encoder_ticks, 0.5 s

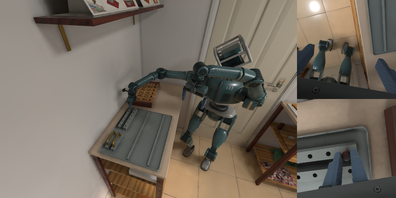R joints 98 57 -106 54 -91 78 -123, 552 -556 77, 10 -17 -98, -87 -50 0, 16. L joints 138 -9 -127 46 -28 99 -136, 480 -34 359, 0 0 -100, 0 -100 0, 110. Torso joints 360. Base. Camera 1099 212 854, -57 -56 -60, -70 72 -1
3159,2696,843,2660,1015,2940,651,16,3621,1941,606,2571,1732,3173,498,110,360,0,0,2048

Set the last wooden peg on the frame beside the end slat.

3224,2833,852,2777,979,2997,643,0,3621,1941,606,2571,1732,3173,498,110,360,0,0,2048
